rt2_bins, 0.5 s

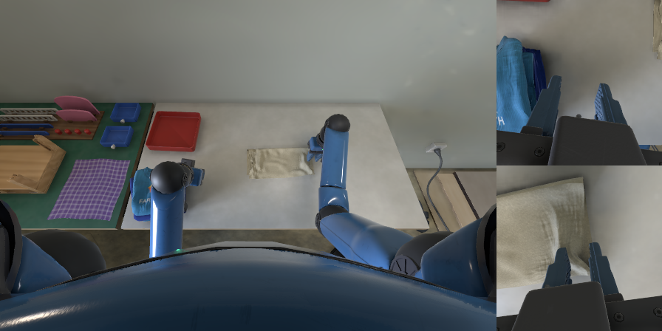R 538 -276 51, 2 8 -100, 1 -100 -8, 25. L 394 185 188, 47 0 -88, -16 -98 -9, 42. Base. Camera 94 1 813, 47 0 -88, 1 -100 0

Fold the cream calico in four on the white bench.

0 130 133 103 120 133 126 188 128 128 128 128 128 128 142 128 128 128
